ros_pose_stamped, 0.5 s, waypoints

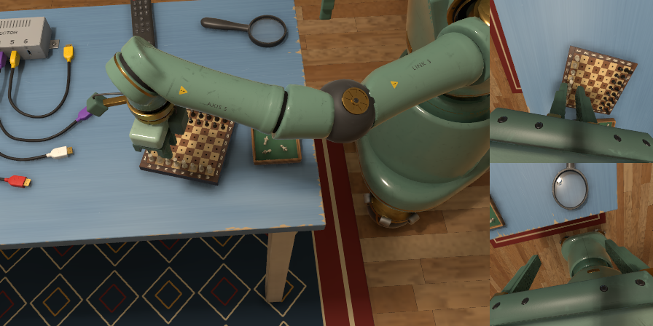R 409 54 914, 0 0 -100, 0 -100 0, 110. L 707 351 865, -1 -1 -100, -27 -96 2, 16. Camera 583 780 1600, -1 -47 -88, -100 6 -2
right_pose: {position: {x: 0.4089, y: 0.0539, z: 0.9141}, orientation: {x: 1.000, y: -0.001, z: 0.000, w: 0.001}}
right_gripper: {position: 0.1100}
left_pose: {position: {x: 0.7069, y: 0.3506, z: 0.8647}, orientation: {x: 0.991, y: -0.137, z: -0.006, w: 0.007}}
left_gripper: {position: 0.0158}

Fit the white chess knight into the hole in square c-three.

right_pose: {position: {x: 0.4088, y: 0.0540, z: 0.9141}, orientation: {x: 1.000, y: 0.000, z: 0.000, w: 0.000}}
left_pose: {position: {x: 0.7258, y: 0.3447, z: 0.8407}, orientation: {x: 0.991, y: -0.136, z: -0.002, w: 0.003}}
